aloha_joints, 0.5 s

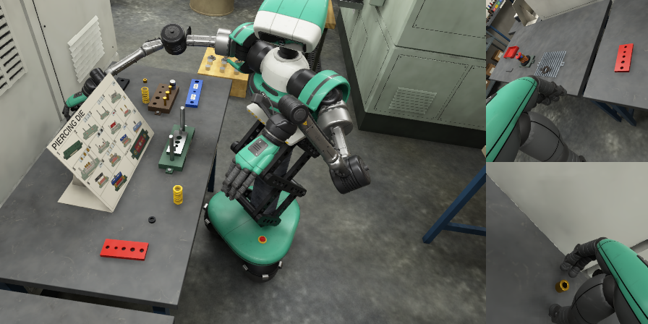R joints 96 48 -117 50 -103 38 -131, 669 -496 880, 4 -2 -100, 86 -51 4, 47, tips 15 15 124, 24 78 126, 6 76 125, -10 41 66, -21 39 59. L joints 71 59 -23 104 65 -105 25, 499 339 1189, 0 0 -100, -100 0 0, 96, tips 15 12 123, 21 -106 124, 4 -106 125, -13 -107 122, -28 -104 102. Torso joints 269. Base. Camera 930 758 1849, -50 -50 -70, -78 62 11
[1.234, 1.021, -0.394, 1.821, 1.135, -1.829, 0.437, 1.00, 0.015, 0.012, 0.123, 0.021, -0.106, 0.124, 0.004, -0.106, 0.125, -0.013, -0.107, 0.122, -0.028, -0.104, 0.102, 1.672, 0.836, -2.041, 0.880, -1.792, 0.668, -2.286, 0.49, 0.015, 0.015, 0.124, 0.024, 0.078, 0.126, 0.006, 0.076, 0.125, -0.010, 0.041, 0.066, -0.021, 0.039, 0.059, 0.269, 0.000, 0.000, 0.000]

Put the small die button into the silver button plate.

[1.234, 1.021, -0.394, 1.821, 1.135, -1.829, 0.437, 1.00, 0.015, 0.012, 0.123, 0.021, -0.106, 0.124, 0.004, -0.106, 0.125, -0.013, -0.107, 0.122, -0.028, -0.104, 0.102, 1.672, 0.836, -2.041, 0.880, -1.791, 0.668, -2.286, 0.32, 0.015, 0.023, 0.124, 0.024, 0.067, 0.126, 0.006, 0.067, 0.125, -0.010, 0.041, 0.066, -0.021, 0.039, 0.059, 0.269, 0.000, 0.000, 0.000]
